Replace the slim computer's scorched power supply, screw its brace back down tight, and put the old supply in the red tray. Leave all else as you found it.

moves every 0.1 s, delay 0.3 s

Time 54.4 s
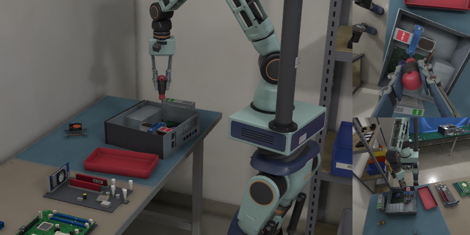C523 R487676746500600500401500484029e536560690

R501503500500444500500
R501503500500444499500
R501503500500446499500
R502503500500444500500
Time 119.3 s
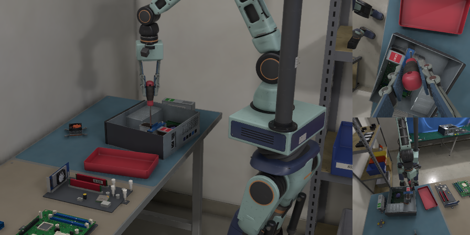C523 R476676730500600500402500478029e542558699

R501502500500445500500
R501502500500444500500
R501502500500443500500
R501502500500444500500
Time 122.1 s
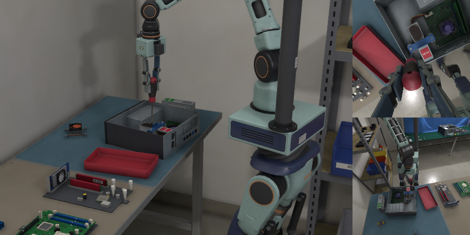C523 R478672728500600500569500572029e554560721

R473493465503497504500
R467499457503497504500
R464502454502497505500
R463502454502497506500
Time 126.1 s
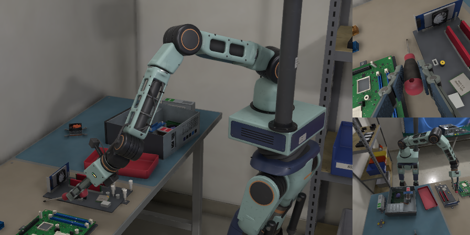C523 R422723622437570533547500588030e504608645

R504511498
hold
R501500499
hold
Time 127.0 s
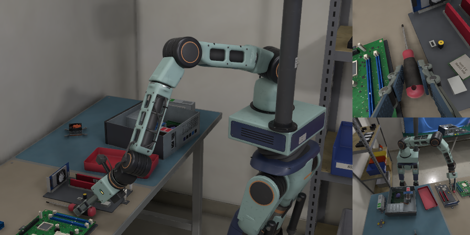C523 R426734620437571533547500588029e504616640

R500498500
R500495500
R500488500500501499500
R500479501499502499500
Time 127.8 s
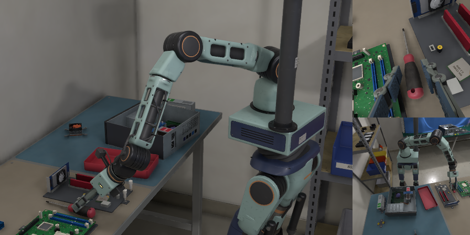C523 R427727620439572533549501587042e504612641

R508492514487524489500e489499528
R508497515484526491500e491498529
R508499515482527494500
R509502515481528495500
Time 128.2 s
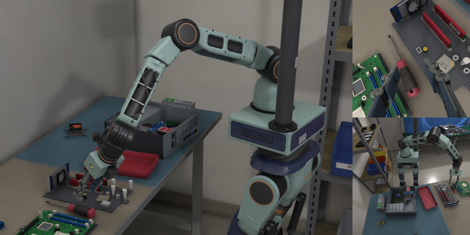C523 R430719624459584536570503572050e502606650

R510503516480530495500
R510504516481530494500
R509503516483530493500
R508503514485528492500
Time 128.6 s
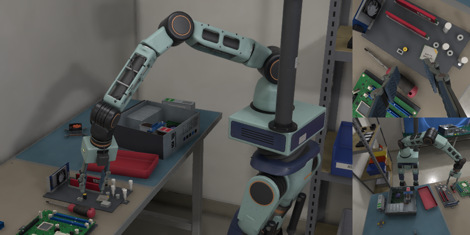C523 R434720631480595524593511535050e499604663

R507503511488523493500
R505502508492515495500
R503501504496508496500
R501501501499503498500
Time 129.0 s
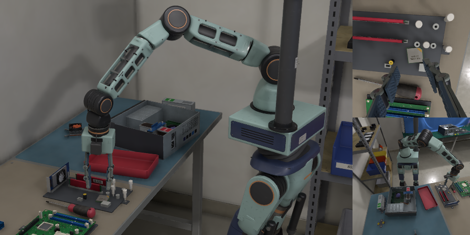C523 R438721637496600505599505490050e497603678

hold
R500500500
hold
hold
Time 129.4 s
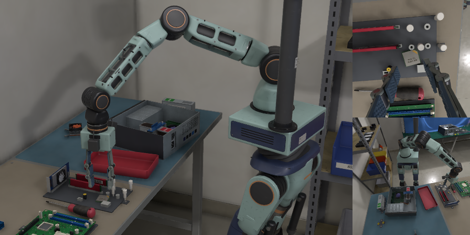C523 R439721639500600500598500479050e497604683

R500503500500500500497
R501507501
R501512501
R501517500500499500500
R501519500
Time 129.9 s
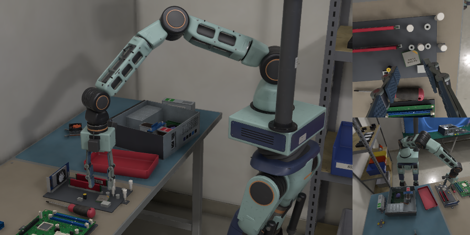C523 R439722639500600500598500480048e497604683

R500518500
R500513500
R500509500
hold
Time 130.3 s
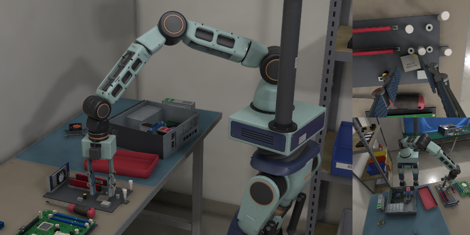C523 R439729639500600500598500480047e495608683

hold
hold
R500500500
hold
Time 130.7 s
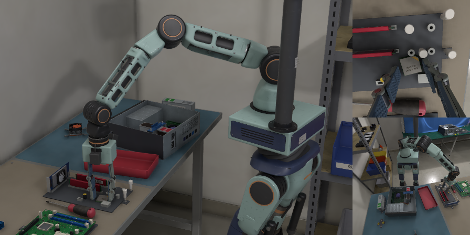C523 R439732639500600500598500480047e495610682

R500502500
R500503500
R500504500
R500503500
R500503500
R500500500
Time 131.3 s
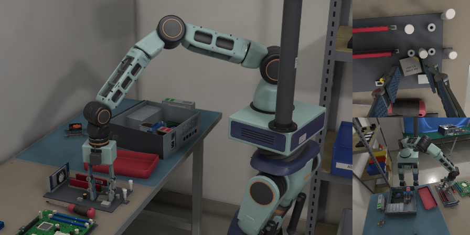C523 R439733639500600500598500480047e494611682

hold
hold
hold
hold
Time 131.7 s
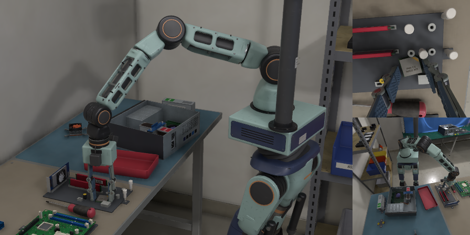C523 R439734639500600500598500480047e494611682

hold
R500500500500500500488
hold
hold
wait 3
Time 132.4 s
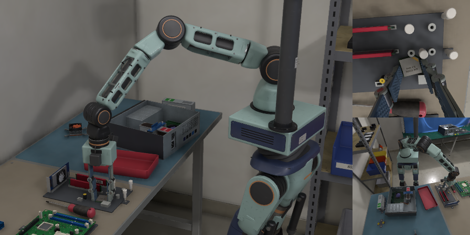C523 R439733639500600500598500480036e494611682

hold
hold
R500501500
hold
hold
R500501500500500500495
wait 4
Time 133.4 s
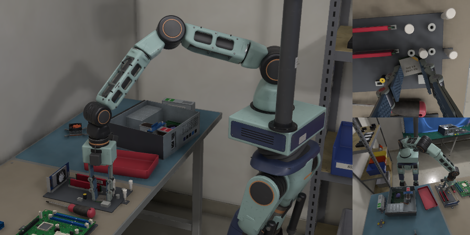C523 R439733639500600500598500480036e494611682

hold
R500499500
R500495500
R500491500
R501489497
R502490492
R503493485
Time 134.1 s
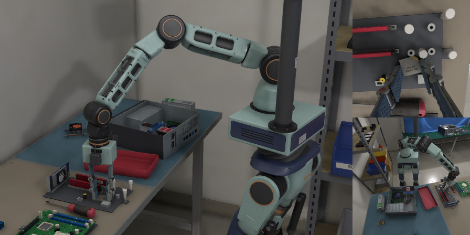C523 R439733639500600500598500480035e495610682

R504497482
R504501484
R503504489
R501505495
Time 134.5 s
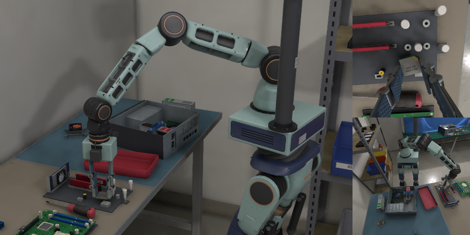C523 R440729636500600500598500480035e495608680

R500504498
hold
hold
hold
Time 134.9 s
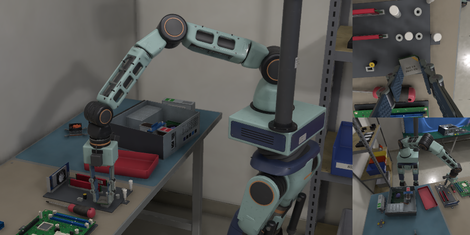C523 R441730631500600500598500480035e495609677

R500501500
R500503500
R500504500
R500505500
R500500500
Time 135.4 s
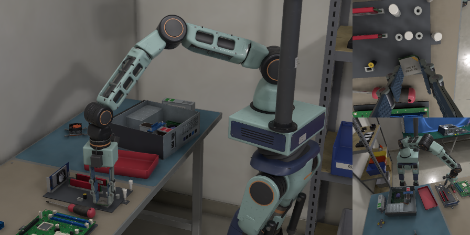C523 R441731630500600500598500480035e495609677

hold
hold
hold
hold
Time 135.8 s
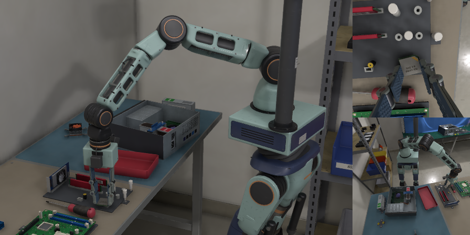C523 R441731630500600500598500480035e495610676

hold
R501500500500500500513
hold
R500500501
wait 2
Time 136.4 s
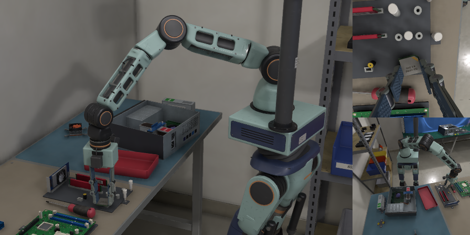C523 R441731630500600500598500480040e495610676

R500499500
R500496499
R500489500
R500481500
R500471501
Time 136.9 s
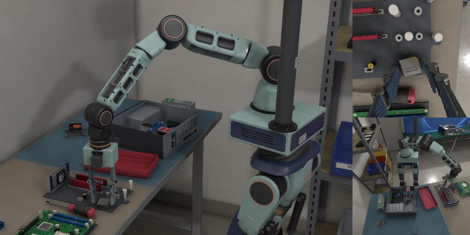C523 R441731631500600500598500480048e495609677

R501465502499502500500
R503461508499506501500
R506461517498512501494
R510466525496520501500
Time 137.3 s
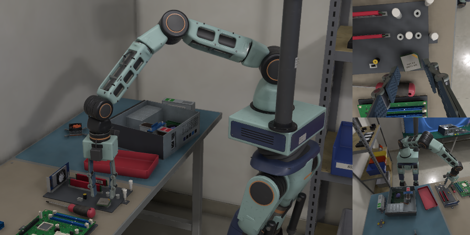C523 R441723631500600500598500480048e497604678

R512473533494528501500
R514483537492534501500
R515491539490538500500
R515496540489541499500
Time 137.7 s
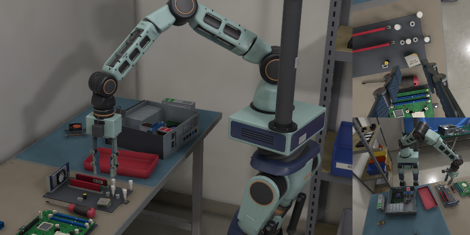C523 R444707637497600497593501463042e504590685

R514498540488541498500
R514498539488541497500
R515498541487541495500
R515498540486540494500
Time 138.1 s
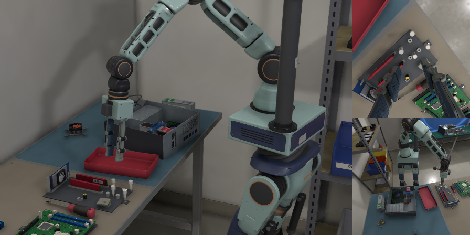C523 R450702654491599486559494419042e516577697

R515498541485539493500
R516499543484539492500
R517499545483539491500
R518500548483538490500e529506543
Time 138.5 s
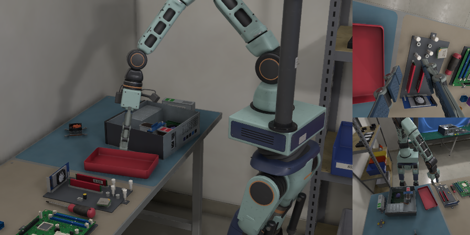C523 R457701671484595474501474403042e526571709

R519501551482537489500
R519501552482536488500
R520501552481536487500
R520501551480535486500
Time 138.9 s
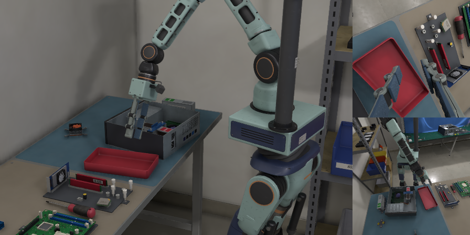C523 R465701691477590463444456429042e538572726

R520501552479534484500
R520501553479534483500
R519501551479532483500
R518501546480528484500
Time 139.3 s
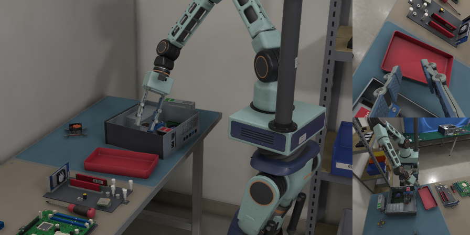C523 R473701713470583453411458483042e550576740

R515501540483524485500
R510501527488516489500
R506501516493509494500
R503501507497504498500
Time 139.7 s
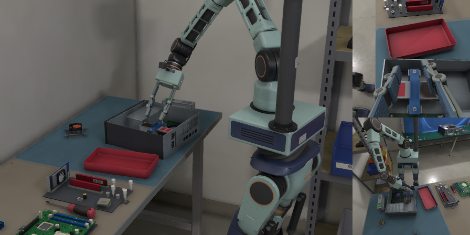C523 R482701735464574443409485538042e556582748

hold
hold
hold
hold
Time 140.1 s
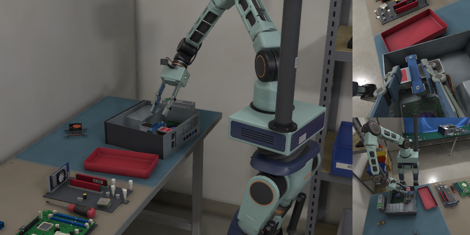C523 R485701743462570440416500554042e557585751

R498502498
R497506496
R496511493500499499500
R496515492
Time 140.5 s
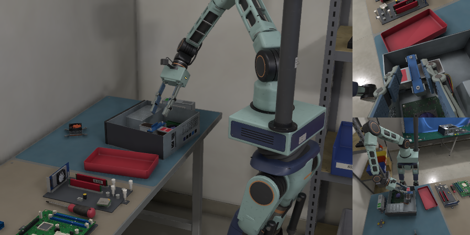C523 R485701743462570440416500554042e557585751

R496517494
R497516497
R499513499
R500509500e502507505
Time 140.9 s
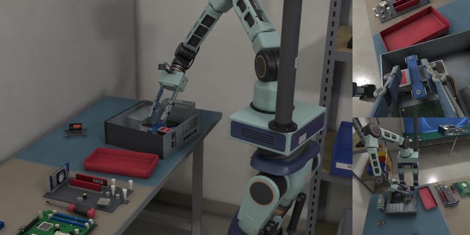C523 R483706740463571440415501553042e555587752

R500504500
R500501500
hold
R500500499500499500472
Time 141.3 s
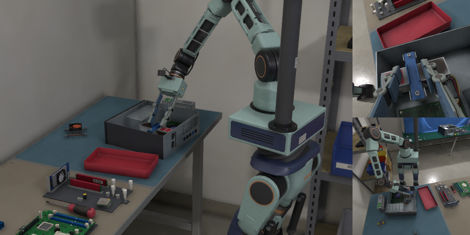C523 R483711739463571440415501553042e553591755

R500500500
hold
hold
hold
hold
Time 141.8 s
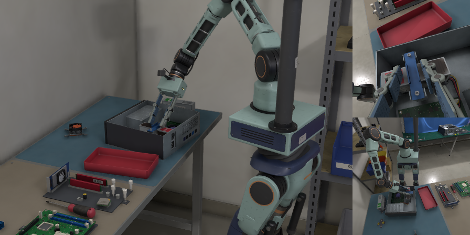C523 R483711739463571439415500552036e553592755

hold
R500500500500500500491
hold
hold
hold
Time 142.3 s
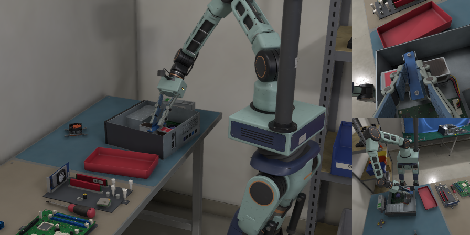C523 R483711739463571439415501552022e553592755

hold
R500499500
R500496500
R500494500
R500494500
R500494500
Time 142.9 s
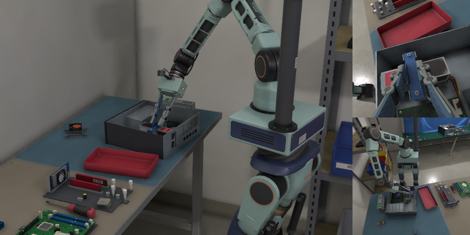C523 R483711739463571439415501552022e553592755

R500495500
R500497500
hold
hold
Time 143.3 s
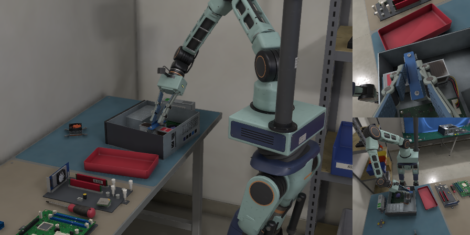C523 R483709739463571440415501552022e554590754

R498497502
R496494505
R491491509
R489489511
R490492510
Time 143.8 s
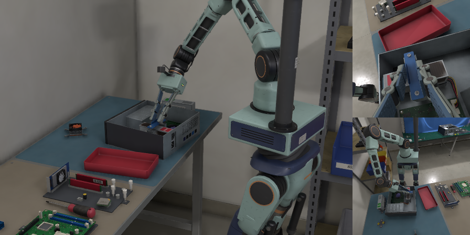C523 R482707740463571440415500552022e554589753

R493495507
R496498503
hold
hold
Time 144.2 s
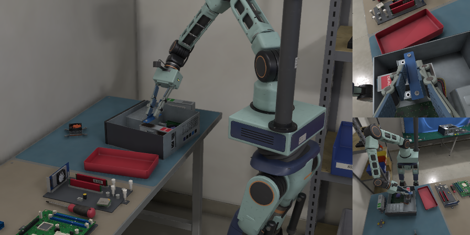C523 R478704744464571439415501552022e552589753

hold
R499500503501504500500
R497501507501508499500
R494501513502515499500
R491502519502521499500
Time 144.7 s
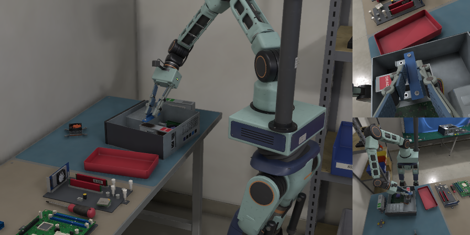C523 R477703744463571440415501552022e552590753

R490502522502525499500
R490502523501526500500
R490502523500526501500
R491503523499525501500
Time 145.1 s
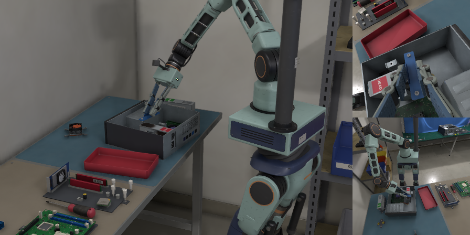C523 R475704750453573450427500569022e554587752

R491505522499523502500
R492507520499519502500
R494512516500512502500
R495515512500505501500
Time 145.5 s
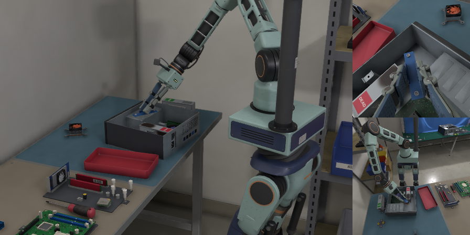C523 R470705760437573472459500591022e560585752

R496515508
R498512504
R499508502
R500504501
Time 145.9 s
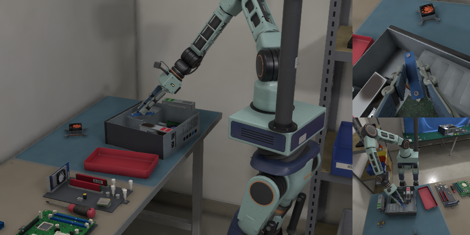C523 R468710767431571484477500597022e565591758

hold
hold
hold
R500501500
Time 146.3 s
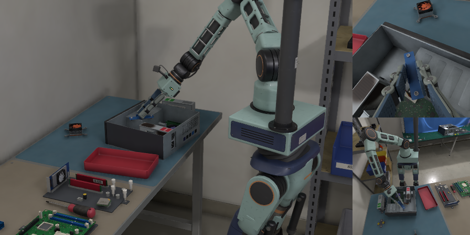C523 R467714768431571484477500597022e564595760

R500503500
R500500500
hold
hold
hold
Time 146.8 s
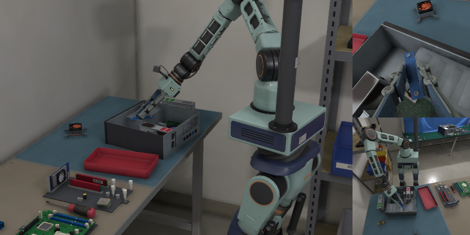C523 R467714768431571484477500597022e564595760

hold
hold
R500500500500500500510
R500500500500500500509
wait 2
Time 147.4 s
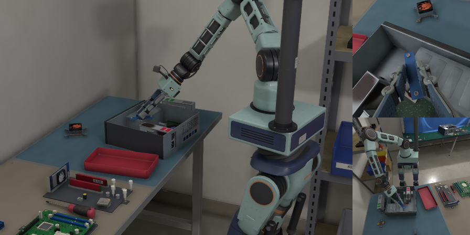C523 R467714768431571484477500597022e564595760

hold
R500498500
R500495500
R500488499501500500500
R501480498502499500527
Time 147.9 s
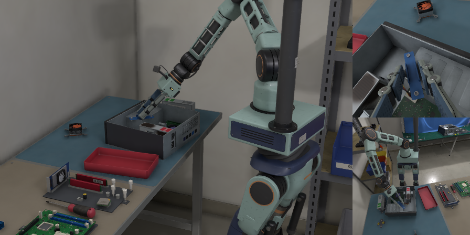C523 R467714768431571484477500597031e564595760

R504476495507494500500
R506477491513488499500
R509484485521481498500
R511491482528475497500
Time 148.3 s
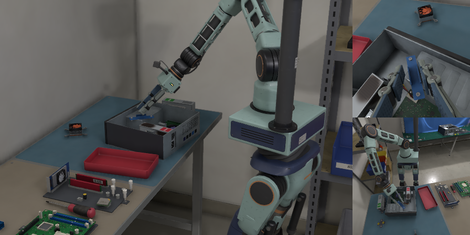C523 R467708768431571485476497597032e564590757

R513495481530471496500
R512497482530470495500
R511498482529468495500
R512499481528467493500
